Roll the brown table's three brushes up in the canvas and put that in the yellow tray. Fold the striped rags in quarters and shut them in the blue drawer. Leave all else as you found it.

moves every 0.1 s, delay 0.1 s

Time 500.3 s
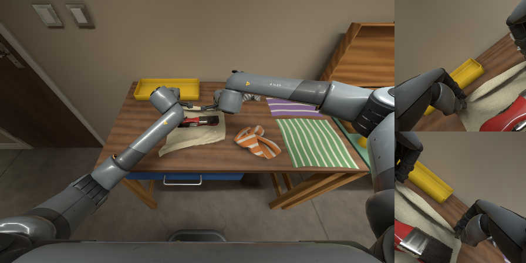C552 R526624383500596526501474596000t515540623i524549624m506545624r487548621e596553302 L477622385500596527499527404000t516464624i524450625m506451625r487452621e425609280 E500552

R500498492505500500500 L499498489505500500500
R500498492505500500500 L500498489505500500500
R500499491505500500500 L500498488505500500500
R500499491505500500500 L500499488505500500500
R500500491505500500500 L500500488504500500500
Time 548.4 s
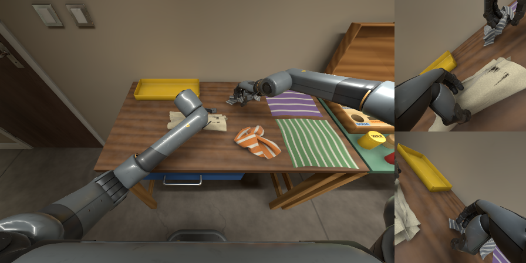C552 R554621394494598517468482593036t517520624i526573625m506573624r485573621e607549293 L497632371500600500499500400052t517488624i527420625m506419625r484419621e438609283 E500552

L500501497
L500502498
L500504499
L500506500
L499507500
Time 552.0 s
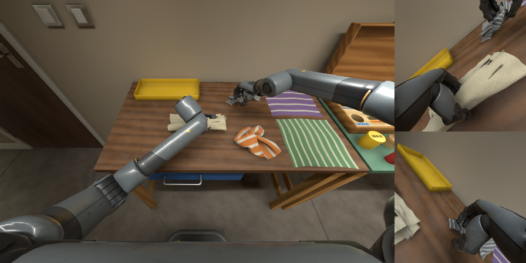C552 R554621394494598517468482593036t517520624i526573625m506573624r485573621e607549293 L497637370500600500499500400034t517485624i525434625m506436625r486439621e438611281 E500552

L500491500
L500489500
L500490499t501482497i499509498m500505498
L500491500t501486497m500503499
L500491500t501490498i499507499m500503500r500501500
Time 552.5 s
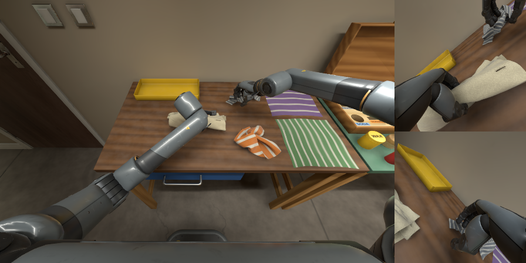C552 R554621394494598517468482593036t517520624i526573625m506573624r485573621e607549293 L497632370500600500499500400010t518468622i525442623m506442623r486442620e438610282 E500552

L500493500t500493498i499506499m500504500
L500494500t501492498i499507498
Lt501494499m500503500
Lt501491498i499508498m500503499r500501500
Lt501490498i499509498
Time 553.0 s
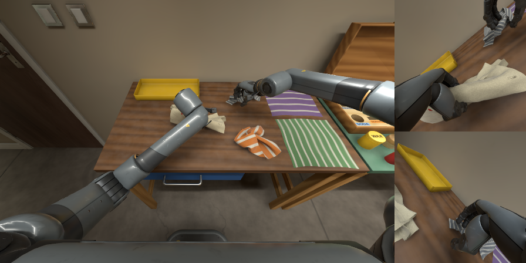C552 R554621394494598517468482593036t517520624i526573625m506573624r485573621e607549293 L497630370500600500499500400008t517468622i524442624m506446623r487443620e438609283 E500552

L500499499t501489497m500503499
Li499509497r500501500
Lt502488497i499509497m500504499
L500499500
Li499509497r500501500
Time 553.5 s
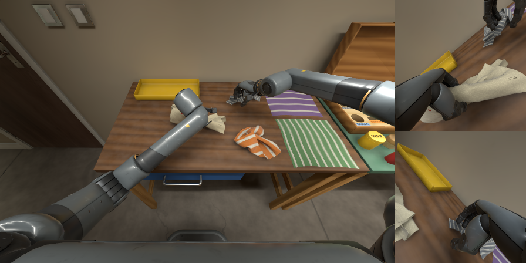C552 R554621394494598517468482593036t517520624i526573625m506573624r485573621e607549293 L497630370500600500499500400006t516467622i524443624m506448623r487444621e438609283 E500552

Li499510497m500503499
hold
Lt502488497r500501500
Lt502487497i499510497m500503499
hold
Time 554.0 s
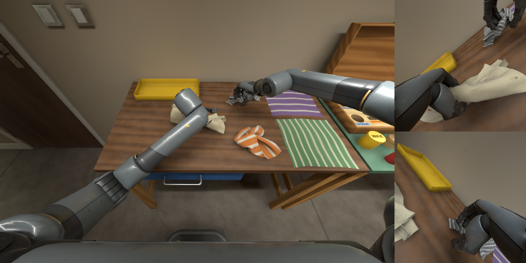C552 R554621394494598517468482593036t517520624i526573625m506573624r485573621e607549293 L497630370500600500499500400006t516468623i524444625m506448623r487445621e438609283 E500552

Li499511496m500504499r500501500
hold
Lt502486496
Lr500501500
hold
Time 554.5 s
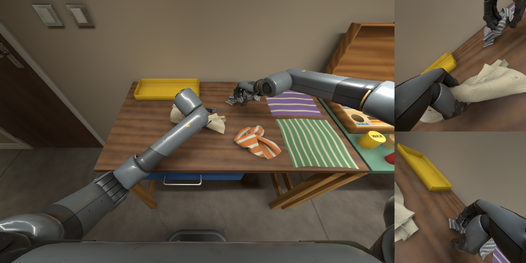C552 R554621394494598517468482593036t517520624i526573625m506573624r485573621e607549293 L497630370500600500499500400005t516468623i524444625m506449624r487446621e438609283 E500552

hold
Lr500501500
hold
L500498500500499499500r500501499
L500495500500499498500r500502499
L499492500501498497500r500501500
L499491501501498495500
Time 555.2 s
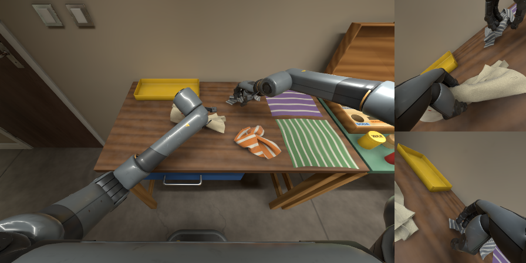C552 R554621394494598517468482593036t517520624i526573625m506573624r485573621e607549292 L497629370502600500500500400005t516468623i524444625m506449624r487448620e438610283 E500552

L499490501500497495500
L499489501500497495500r500501500
L499489501500497495500
L499490500500497495500
L499491500500498495500
